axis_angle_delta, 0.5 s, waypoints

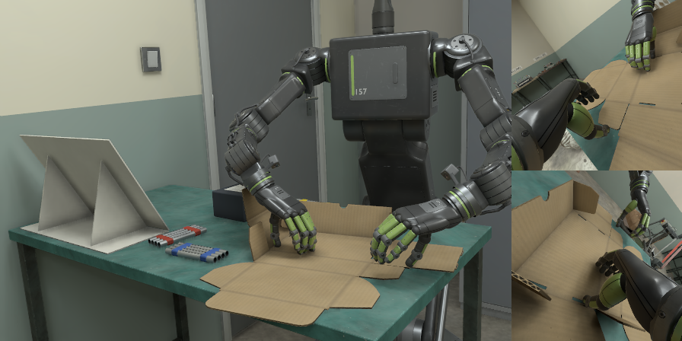R 560 -78 15, 0 2 -100, 11 99 2, 64, tips 17 9 124, 20 93 125, 5 82 124, -12 82 122, -27 84 109. L 627 162 40, 8 -43 -90, -62 69 -38, 60, tips 15 -9 124, 21 -84 125, 4 -85 126, -12 -85 121, -27 -83 111. Base. Camera 1549 375 399, -86 -46 -19, -46 88 -6

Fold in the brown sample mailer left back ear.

right position: -0.3 -0.3 -1.9; rotation: -0.94 0.31 0.17 1.8; gripper: 5.0; thumb: -0.1 1.7 -0.1; index: 0.1 -1.2 0.1; middle: -0.1 -0.1 0.1; ring: 0.0 0.0 0.0; little: 0.0 0.0 0.0
left position: 0.2 0.0 -0.8; rotation: -0.15 0.74 0.66 0.4; gripper: 6.1; thumb: 0.0 0.0 0.0; index: 0.0 0.1 0.0; middle: 0.0 0.0 0.0; ring: 0.0 0.0 0.0; little: -0.1 -0.3 -0.1
base: 0.0 0.0 0.0
